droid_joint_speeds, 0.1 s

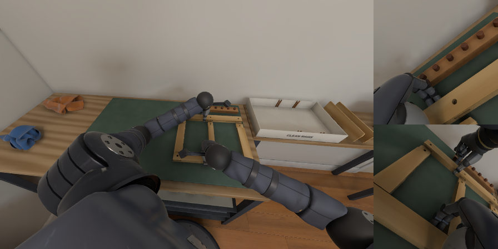R joints 65 -5 -94 100 32 -77 67, 376 206 24, 0 0 -100, 76 65 -1, 38, tips 15 19 124, 24 73 126, 7 73 125, -10 40 66, -22 39 59. L joints 28 39 -22 99 15 -91 58, 575 376 26, 0 -1 -100, -77 -64 0, 32, tips 15 -24 124, 24 -71 125, 6 -71 125, -10 -43 56, -22 -42 50. Torso joints 650. Base. Camera 107 56 561, 49 48 -73, 70 -71 0

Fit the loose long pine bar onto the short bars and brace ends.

[0.00, 0.00, 0.00, -0.01, 0.00, 0.00, 0.00, 0.63, 0.010, 0.115, -0.010, -0.010, -0.073, -0.010, -0.010, -0.063, -0.010, 0.000, 0.000, 0.000, 0.000, 0.000, 0.000, -0.07, -0.01, 0.00, 0.14, -0.03, -0.08, 0.07, 0.81, 0.000, 0.000, 0.000, 0.000, 0.000, 0.000, 0.000, 0.000, 0.000, 0.000, 0.000, 0.000, 0.000, 0.000, 0.000, 0.000, 0.000, 0.000, 0.00]
